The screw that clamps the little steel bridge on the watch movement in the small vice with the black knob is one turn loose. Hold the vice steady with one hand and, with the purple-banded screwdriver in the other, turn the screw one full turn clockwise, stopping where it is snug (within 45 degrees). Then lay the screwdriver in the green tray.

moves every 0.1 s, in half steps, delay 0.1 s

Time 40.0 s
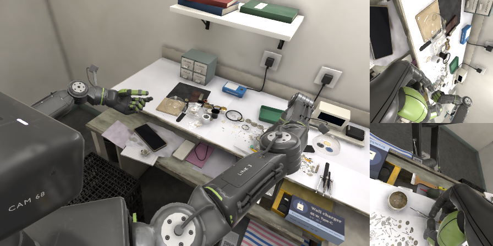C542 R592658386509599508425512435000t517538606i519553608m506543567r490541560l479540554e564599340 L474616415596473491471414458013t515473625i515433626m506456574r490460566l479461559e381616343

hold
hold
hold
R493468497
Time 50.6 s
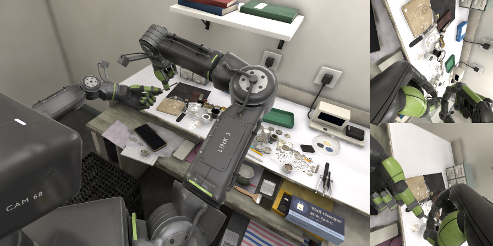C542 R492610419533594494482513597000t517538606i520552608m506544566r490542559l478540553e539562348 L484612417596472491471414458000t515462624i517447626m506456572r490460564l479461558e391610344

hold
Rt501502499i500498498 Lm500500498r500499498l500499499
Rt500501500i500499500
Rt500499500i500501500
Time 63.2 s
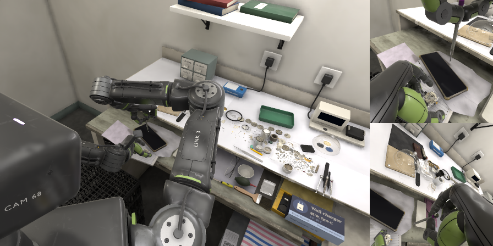C542 R475637404519598497579486559000t518537606i520552608m507545565r490542558l478541552e516582366 L471670401558574534551499414032t515485624i515421626m506456574r490460566l478461559e391601345

R493506495493536504500
R495506495493536504500
R495506495494534501500
R495512495494530501500e467488498
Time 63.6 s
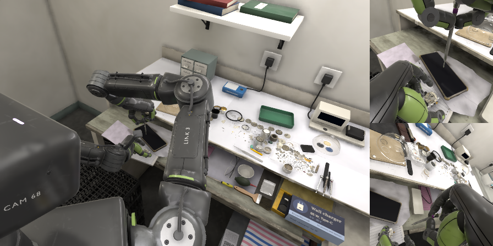C542 R474639404515598488592490539000t518537606i520552608m507544567r490542559l478541554e511580367 L471670401558574534551499414032t515485624i515421626m506456574r490460566l478461559e391601345

R495522497496524501500e473496499
R495532497498516502500e478502502
R497542496498508500500e482504502
R500548498e482506502 L500498498
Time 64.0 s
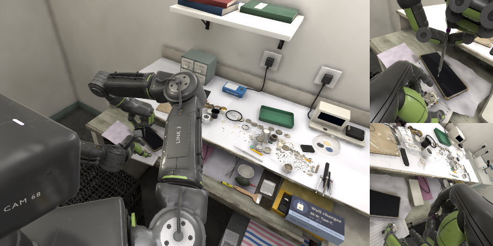C542 R473645403512598484597492524000t518537606i520552608m507544567r490542559l478541554e505578367 L471669401558574534551499414032t515485624i515421626m506456574r490460566l478461559e391601345

R500548498e487514505
R497528496
hold
R500498498
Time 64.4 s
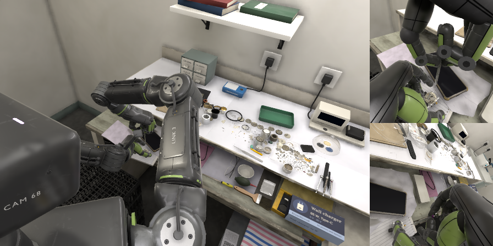C542 R473653403512598483597492524000t518537606i520552608m507544567r490542559l478541554e502580367 L471670401558574534551499414032t515485624i515421626m506456574r490460566l478461559e391601345

hold
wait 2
L493508507502500502500t500498500i499501500e494522501
L489520515e487542498
L489524508500498500500e489542498
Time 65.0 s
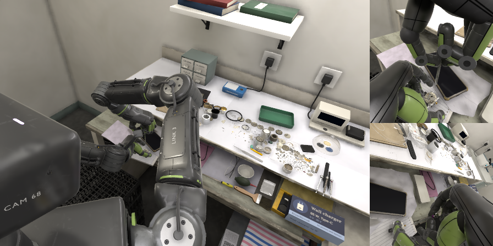C542 R473653403512598483597492524000t518537606i520552608m507544567r490542559l478541554e503580367 L471670401558574534550500414031t515485624i515422626m506456574r490460566l478461559e390603345

L494516501e491534498
L497516496e493532497
L500510498e495526497
L500508498e495522497
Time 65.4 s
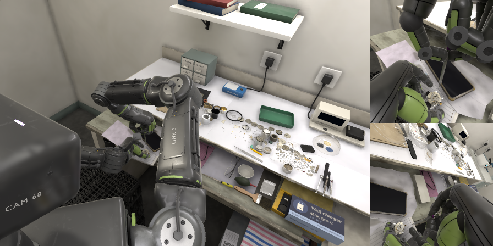C542 R473653403512598483597492524000t518537606i520552608m507544567r490542559l478541554e503580367 L470675403557574534551500414029t515483624i515422626m506456574r490460566l478461559e388611344

L498508498e495524497
hold
hold
hold
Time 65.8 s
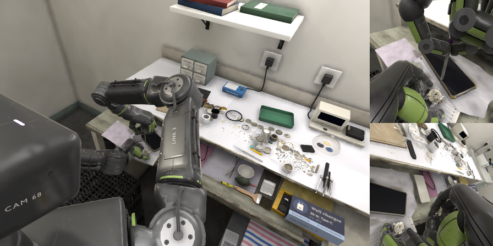C542 R473653403512598483597492524000t518537606i520552608m507544567r490542559l478541554e503580367 L470677403557574534551500414029t515483624i515422626m506456574r490460566l478461559e387615344

L501500496t500502500i500499500e500510498
L501502496e497518496
hold
Li500499499
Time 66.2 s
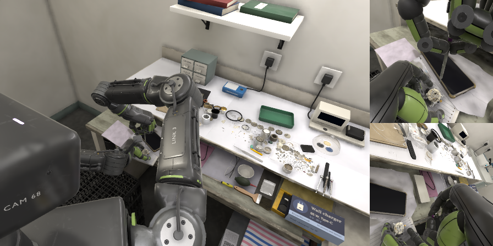C542 R473653403512598483597492524000t518537606i520552608m507544567r490542559l478541554e503580367 L470677403558574534551500414031t515485624i515422626m506456574r490460566l478461559e387616343

Lt500501500
Li500498500
Lt499501500
hold
Lt499502500i500499500
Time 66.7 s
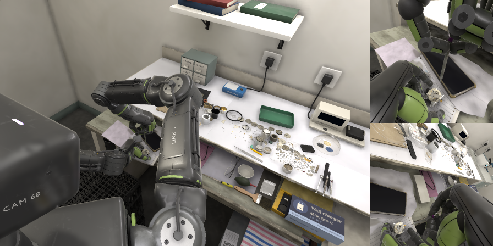C542 R473653403512598483597492524000t518537606i520552608m507544567r490542559l478541554e503580367 L470678403557574534551500414032t516485624i515421625m506456574r490460566l478461559e387617343

hold
L499502496
L499504496e497518496
Lt498502500
L500504498
hold
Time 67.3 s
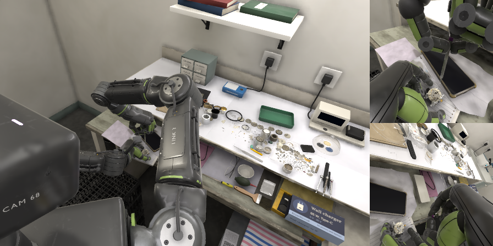C542 R473653403512598483597492524000t518537606i520552608m507544567r490542559l478541554e503580367 L470678402558574535551500414032t516486624i516421625m506456574r490460566l478461559e386619343

Lt497502500
Li499499500
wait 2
Lt497502500
L500502498t496502500i499499500
L500498498e500512498
L500496500t498496500i499505500e495512497
Lt499495500i500505500
Lt500495500i500505500
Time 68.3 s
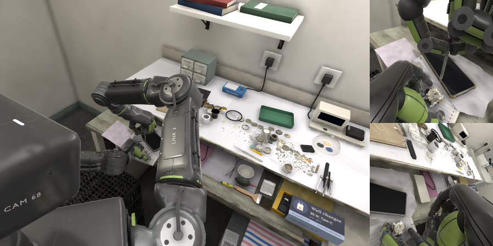C542 R473653403512598483597492524000t518537606i520552608m507544567r490542559l478541554e503580367 L470677403558574534551500414030t515485625i514423625m507456574r490460566l478461559e386620343

Lt500495500i500505500
Lt500496500i500505500
Lt500496500i500505500
Lt500495500i500506500
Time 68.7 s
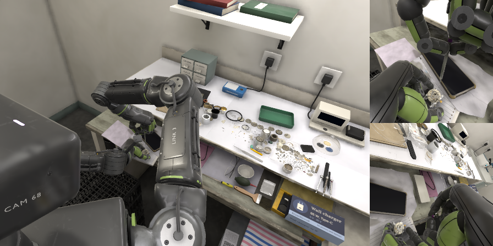C542 R473653403512598483597492524000t518537606i520552608m507544567r490542559l478541554e503580367 L470677403557574534551500414022t515479625i515429625m507456574r490460566l478461559e386620343

Li500506500
Lt499495500i500506500
Lt500495500i501506500
Lt500497499i501504499
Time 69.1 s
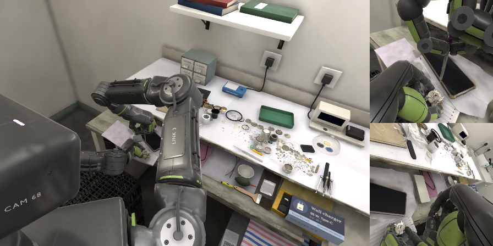C542 R473653403512598483597492524000t518537606i520552608m507544567r490542559l478541554e503580367 L470677403557574534551500414016t515476625i515433626m507456574r490460566l478461559e386620343

Lm500501498r500499498l501500499
Ll501500498
Lm500500497r500499498
hold
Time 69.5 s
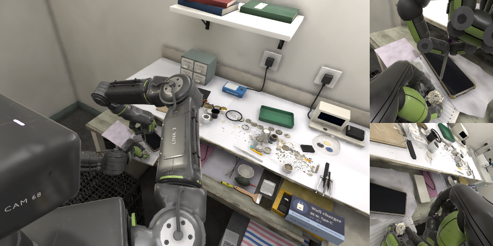C542 R473653403512598483597492524000t518537606i520552608m507544567r490542559l478541554e503580367 L470677403557574534551500414015t516475624i516435625m507457572r491459564l479461558e386620343

hold
R501510496507500503500
R503522493515500503500
R505528493517500503500
R505526495515500503500
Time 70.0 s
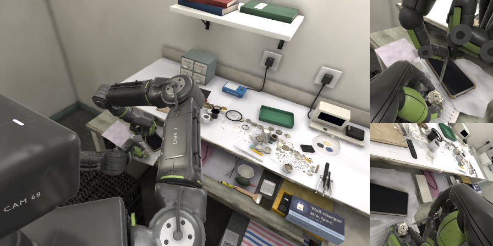C542 R474657403511599490597492524000t518537606i520552608m507544567r490542559l478541554e505581368 L470677403557574534551500414015t516475624i516435625m507456571r491459563l479461557e386620343

R503514495509500502500
hold
R498498498
hold
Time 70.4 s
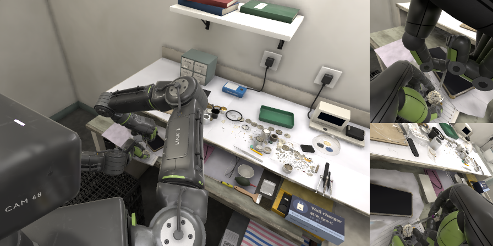C542 R474660403509599495597492523000t518537606i520552608m507544567r490542559l478541554e506582368 L470677403557574534551500414015t516475624i516435625m507456571r491459563l479461557e386620343

R500498498500496500500
R500498498500484500500
R500498498502472500500
R502498500502466500500e517486495
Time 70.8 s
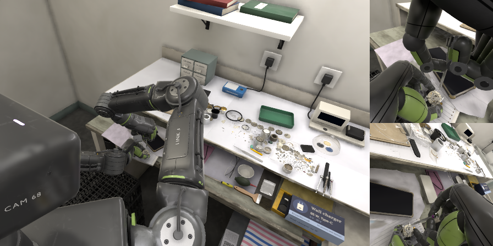C542 R474660403510599495596492528000t518537606i520552608m507544567r490542559l478541554e507582368 L470677403557574534551500414015t516475624i516435625m507456571r491459563l479461557e386620343

R502498500500462500500
R500498500500460500500
R500498500500462500500
R500498500500462500500
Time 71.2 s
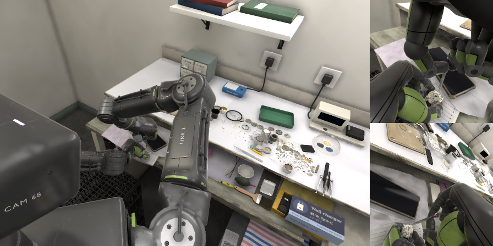C542 R475660403511599498584492553000t518537606i520552608m507544567r490542559l478541554e511579366 L470677403557574534551500414015t516475624i516435625m507456571r491459563l479461557e386620343

R500498500500462500500
R500496502502462502500e538506495
R500496502502462502500
R500498500500470500500
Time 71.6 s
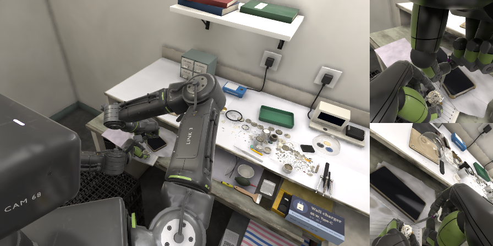C542 R475660404510599502563492578000t518537606i520552608m507544567r490542559l478541554e520578364 L470677403557574534551500414015t516475624i516435625m507456571r491459563l479461557e386620343

R500498498500480500500
R497498496500490500500
hold
hold
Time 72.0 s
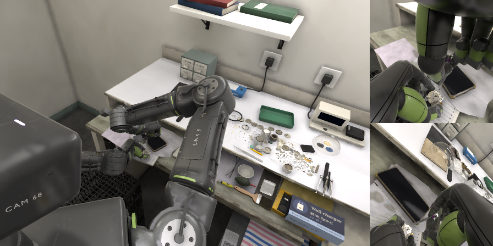C542 R475660404510599503552492585000t518537606i520552608m507544567r490542559l478541554e523578364 L470677403557574534551500414015t516475624i516435625m507456571r491459563l479461557e386620343

hold
R499496496500486500500e522514498
R499496496500470500500e540522494
R502498498500464500500
